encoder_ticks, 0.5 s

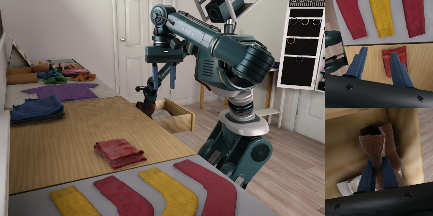R joints 51 92 -94 109 33 -57 35, 320 -575 782, 23 -51 -83, 17 -82 55, 13. L joints 116 70 -86 113 110 -113 -42, 360 327 1125, -1 2 -100, 100 0 -1, 41. Torso joints 386. Base. Camera 519 1219 1337, -16 -94 -30, -99 17 1
2627,3092,984,3289,2424,1400,2443,13,3365,2845,1066,3337,3298,762,1566,41,386,0,0,2048

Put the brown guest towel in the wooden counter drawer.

2619,3087,981,3315,2409,1387,2474,8,3364,2845,1066,3337,3298,762,1566,41,386,0,0,2048
